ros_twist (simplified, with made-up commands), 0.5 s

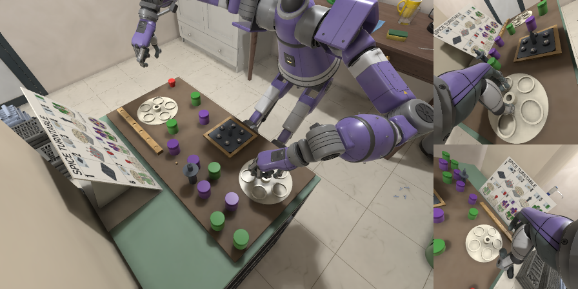R 522 -287 204, 0 0 -100, 93 37 0, 32, tips 16 15 108, 16 79 109, 6 43 74, -10 41 66. L 503 268 53, 0 0 -100, -58 81 0, 41, tips 15 -19 124, 24 -75 125, 7 -75 125, -10 -40 66. Base. Camera 845 431 652, -41 -47 -79, -73 68 -3

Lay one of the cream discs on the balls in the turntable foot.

right_twist: {linear: {x: 0.000, y: 0.000, z: 0.000}, angular: {x: 0.00, y: 0.00, z: 0.00}}
right_gripper: {position: 0.032}
right_thumb: {thumb_x: 0.000, thumb_y: 0.000, thumb_z: 0.000}
right_index: {index_x: 0.000, index_y: 0.000, index_z: 0.000}
right_middle: {middle_x: 0.000, middle_y: 0.000, middle_z: 0.000}
right_ring: {ring_x: 0.000, ring_y: 0.000, ring_z: 0.000}
left_twist: {linear: {x: 0.000, y: -0.001, z: -0.020}, angular: {x: 0.00, y: 0.00, z: 0.00}}
left_gripper: {position: 0.031}
left_thumb: {thumb_x: 0.000, thumb_y: -0.010, thumb_z: 0.000}
left_index: {index_x: 0.000, index_y: 0.008, index_z: 0.000}
left_middle: {middle_x: 0.000, middle_y: 0.010, middle_z: 0.000}
left_ring: {ring_x: 0.000, ring_y: 0.000, ring_z: 0.000}
cmd_vel: {linear: {x: 0.000, y: 0.000}, angular: {z: 0.000}}
